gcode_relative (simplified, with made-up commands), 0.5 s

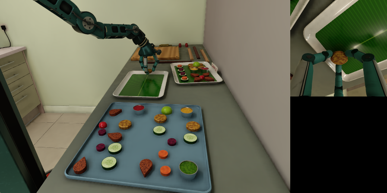R 626 191 43, 4 2 -100, -100 4 -4, 40, tips 0 -28 152, 25 15 152, -25 14 152. Base. Camera 287 -838 427, 25 85 -46, 95 -32 -6

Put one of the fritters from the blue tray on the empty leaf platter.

G91 G1 X0.2 Y0.1 Z-16.3 A-0.2 B-0.5 C0.0 S25.7
